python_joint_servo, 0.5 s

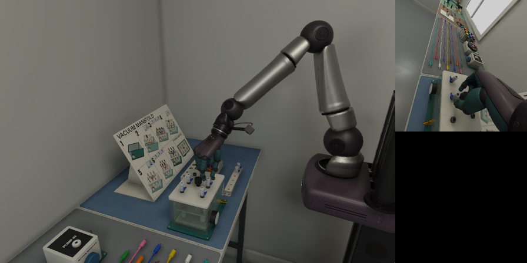R joints 16 23 43 114 35 25 -78, 436 249 172, 1 5 -100, 35 94 6, 12, tips 15 29 125, 15 66 126, 7 44 66, -10 41 60, -22 40 54. Torso joints 721. Base. Camera 112 912 643, 44 -81 -39, -88 -48 -1
arm.servo_j([0.284, 0.410, 0.748, 1.991, 0.611, 0.431, -1.364])
arm.gripper.move(0.012)
arm.move_thumb(0.015, 0.029, 0.125)
arm.move_index(0.015, 0.066, 0.126)
arm.move_middle(0.007, 0.044, 0.066)
arm.move_ring(-0.010, 0.041, 0.060)
arm.move_little(-0.022, 0.040, 0.054)
torso.move(0.721)
base.move(0.000, 0.000, 0.000)

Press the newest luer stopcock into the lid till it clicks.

arm.servo_j([0.270, 0.344, 0.705, 1.993, 0.562, 0.505, -1.300])
arm.gripper.move(0.011)
arm.move_thumb(0.015, 0.028, 0.125)
arm.move_middle(0.006, 0.043, 0.073)
arm.move_ring(-0.010, 0.041, 0.064)
arm.move_little(-0.022, 0.040, 0.058)
